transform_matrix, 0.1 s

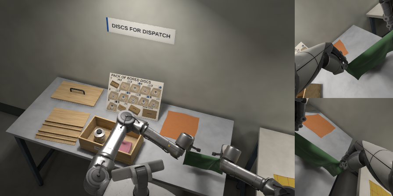R 583 -331 174, 0 1 -100, 100 5 0, 0, tips 17 44 135, 22 58 137, 6 55 136, -11 52 132. L 582 -123 173, -1 1 -100, -100 7 1, 0, tips 18 -49 132, 24 -62 136, 6 -57 134, -11 -55 132. Base. Camera -464 -180 1539, 70 22 -68, 32 -95 2
right matrix: -0.046 0.999 -0.002 0.583 0.999 0.046 0.006 -0.331 0.006 -0.002 -1.000 0.174; gripper: 0.000; thumb: 0.017 0.044 0.135; index: 0.022 0.058 0.137; middle: 0.006 0.055 0.136; ring: -0.011 0.052 0.132
left matrix: -0.071 -0.997 -0.008 0.582 -0.997 0.071 0.006 -0.123 -0.006 0.008 -1.000 0.173; gripper: 0.000; thumb: 0.018 -0.049 0.132; index: 0.024 -0.062 0.136; middle: 0.006 -0.057 0.134; ring: -0.011 -0.055 0.132
base: 0.000 0.000 0.000

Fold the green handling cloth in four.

right thumb: 0.021 0.074 0.120; index: 0.021 0.037 0.128; middle: 0.006 0.045 0.131
left matrix: -0.071 -0.997 -0.007 0.582 -0.997 0.070 0.007 -0.123 -0.006 0.008 -1.000 0.173; thumb: 0.021 -0.069 0.122; index: 0.023 -0.046 0.129; middle: 0.006 -0.053 0.132; ring: -0.011 -0.056 0.132
